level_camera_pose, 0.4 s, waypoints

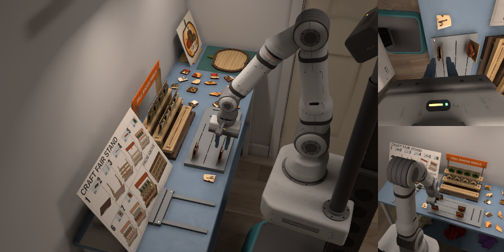R 116 1124 1198, -8 100 4, -96 -8 27, 26. Camera 2010, 0 65 76, 100 1 0
R529781550492600504404492527026

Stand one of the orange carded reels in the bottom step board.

R529788550492600504404492527026
